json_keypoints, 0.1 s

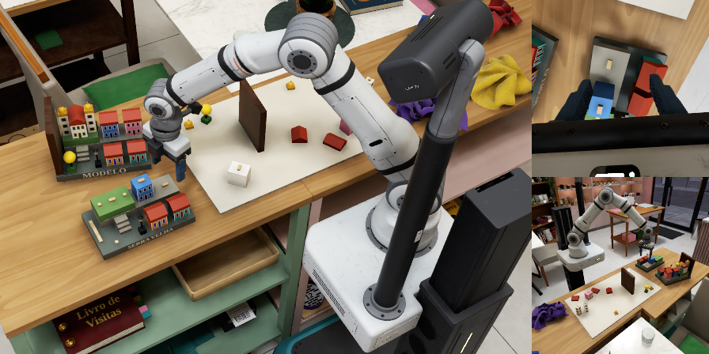R 462 394 134, 0 1 -100, -95 -33 -1, 70. Base. Camera -591 812 1437, 54 -36 -76, -50 -86 5
{"arm": {"points": [461.8, 393.0, 254.4, 505.0, 408.8, 134.8, 419.5, 379.4, 134.1]}, "base": [0.0, 0.0, 0.000]}

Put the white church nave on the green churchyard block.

{"arm": {"points": [455.0, 342.4, 245.2, 496.0, 363.4, 125.5, 414.7, 323.7, 124.9]}}
